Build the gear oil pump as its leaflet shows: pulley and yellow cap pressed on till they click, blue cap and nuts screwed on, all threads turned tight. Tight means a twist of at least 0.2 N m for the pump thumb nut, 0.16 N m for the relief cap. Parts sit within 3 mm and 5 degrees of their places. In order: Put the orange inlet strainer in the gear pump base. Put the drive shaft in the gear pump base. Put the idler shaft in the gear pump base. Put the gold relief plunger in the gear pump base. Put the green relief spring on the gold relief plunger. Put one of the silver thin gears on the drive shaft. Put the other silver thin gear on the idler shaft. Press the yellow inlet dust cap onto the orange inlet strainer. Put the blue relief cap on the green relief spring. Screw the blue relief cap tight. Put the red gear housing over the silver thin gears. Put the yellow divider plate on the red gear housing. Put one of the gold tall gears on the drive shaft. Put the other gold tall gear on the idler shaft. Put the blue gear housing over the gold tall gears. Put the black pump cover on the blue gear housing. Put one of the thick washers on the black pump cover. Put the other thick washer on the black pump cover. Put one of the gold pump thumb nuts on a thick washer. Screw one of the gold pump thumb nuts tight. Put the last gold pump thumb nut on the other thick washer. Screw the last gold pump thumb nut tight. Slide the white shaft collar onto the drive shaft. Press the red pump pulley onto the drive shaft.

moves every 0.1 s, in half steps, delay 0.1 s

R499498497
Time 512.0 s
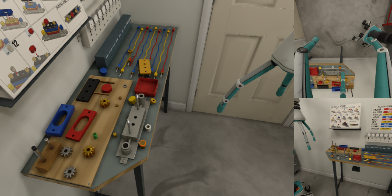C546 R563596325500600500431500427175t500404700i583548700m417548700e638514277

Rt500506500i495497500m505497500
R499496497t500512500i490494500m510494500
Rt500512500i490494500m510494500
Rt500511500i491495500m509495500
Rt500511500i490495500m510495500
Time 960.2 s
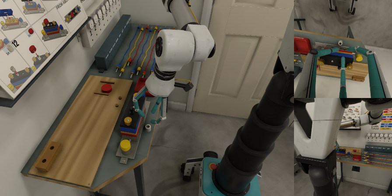C546 R499643365478597508455497411033t500477700i520511699m480512700e522555449

R507540513518420501500
R499544515519422499500
R491548516517424498500
R488548514514436499500
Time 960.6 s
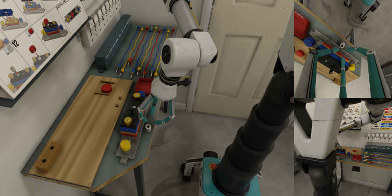C546 R499650368475596507502508400033t500477700i520511699m480512700e522553450

R487544511512452500500
R492530507507472499500
hold
hold
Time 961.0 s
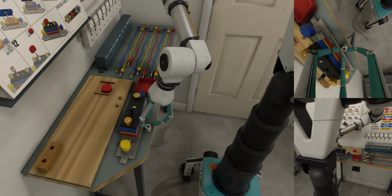C546 R497657370473596506528514405033t500477700i520511699m480512700e522553450

hold
hold
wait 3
R502512496
R500524496501500503500e499512493
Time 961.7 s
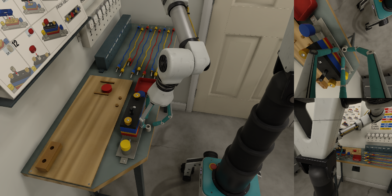C546 R497658370474596506529514405033t500477700i520511699m480512700e522553450

R500534496
R500534496
R501528498
R501520498
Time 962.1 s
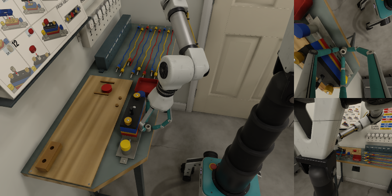C546 R497663370473596506529514405033t500477700i520511699m480512700e522556448

R501510498
hold
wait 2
Rt500506500i496498501m505497500
R502500496i496498501
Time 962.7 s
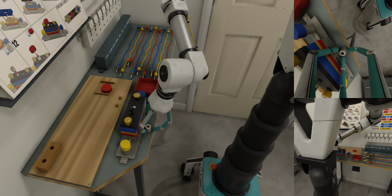C546 R497665370473596506529514405033t500477700i520511699m480512700e522558448

Rt500506500i496498500m505497500
Rt500506500i494497500m505497500
Rt500506500i494497500m505497500
R501498498t500502500i495497500m505497500
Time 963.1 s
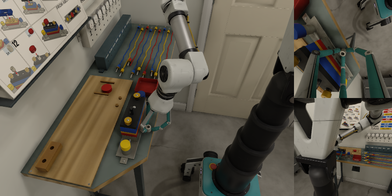C546 R497666370473596506529514405020t500484700i515509700m486509700e522558448

Rt500506498i493496497m508495497
R501496498t500512495i486492493m515491493
R501482498t500517493i481489491m521488490
R502462496
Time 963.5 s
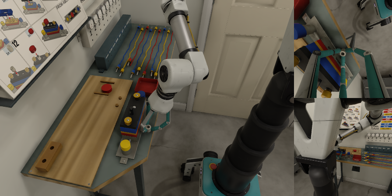C546 R497666370473596506529514405016t500487699i513507699m487508700e522557448

R502432496501500498500t500514495
R500406496499502497500i481490492m519487492
R491384495499506497500e492422514
R485376494500510496500
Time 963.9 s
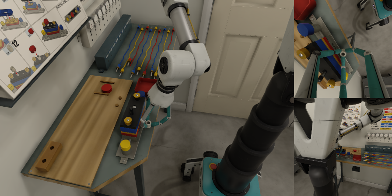C546 R497656369473596506529514405015t500488699i513507699m487509700e522552449

R471376495498512495500
R456384497499516493500
R444410499498520492500
R441442500498520492500
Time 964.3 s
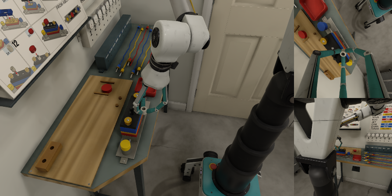C546 R491633369477597507521512403015t500488699i513507699m487508700e521536451

R451480498498518492500
R464504499500512496500t500513496i480491492m519487491
R482512499
R492508498
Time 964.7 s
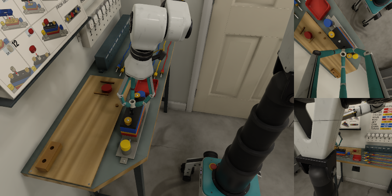C546 R483630369482598508512510401015t500488699i512508699m487508700e520536449

R499502497499502502500
hold
hold
hold
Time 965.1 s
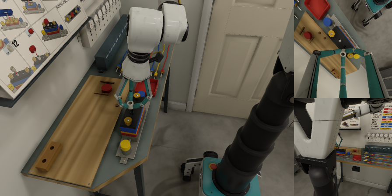C546 R482631369481598508511510401015t500487699i512508699m487508700e520536449

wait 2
R503498499
R504500502499500502500
R504502502
R504506502
R503508499
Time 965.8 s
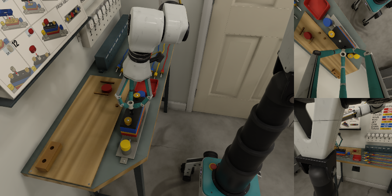C546 R483631370481598507511510401015t500487699i512508699m487508700e520537450

R502510496
R502512496
R502512496
R501510498
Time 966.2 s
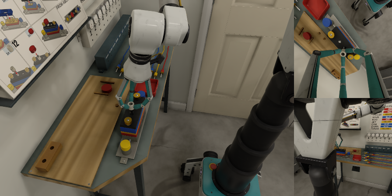C546 R483633370481598507511510401015t500487699i512508699m487508700e520538450

Rt500513496i481491492m521488491
hold
hold
R502508496
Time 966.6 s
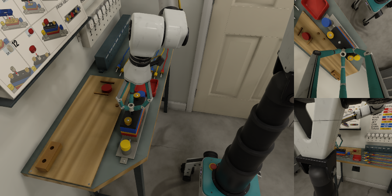C546 R483634370481598507511510401015t500487699i512508699m487508700e520539450

R502518496e499506497
R502526496
R501526498
R503524499
